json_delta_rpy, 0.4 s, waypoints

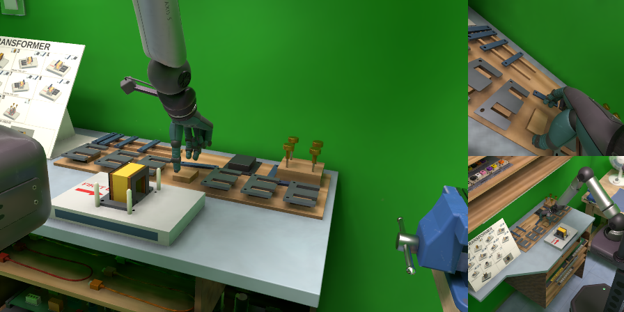R 623 6 52, 0 0 -100, 100 3 0, 66, tips 15 7 125, 23 88 126, 6 88 125, -10 40 66, -22 39 60. Base. Camera -103 -341 361, 89 29 -34, 33 -94 6

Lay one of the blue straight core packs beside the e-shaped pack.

{"arm": {"position": {"x": -0.5, "y": 2.5, "z": -26.0}, "rotation": {"roll": 0.0, "pitch": -0.1, "yaw": -0.5}, "thumb": {"thumb_x": 0.1, "thumb_y": -0.4, "thumb_z": 0.0}, "index": {"index_x": 0.0, "index_y": 0.2, "index_z": 0.0}, "middle": {"middle_x": 0.0, "middle_y": -0.3, "middle_z": 0.3}, "little": {"little_x": 0.3, "little_y": 0.0, "little_z": 0.1}}, "base": {"forward": -0.2, "left": -0.2, "turn_left": 0.0}}
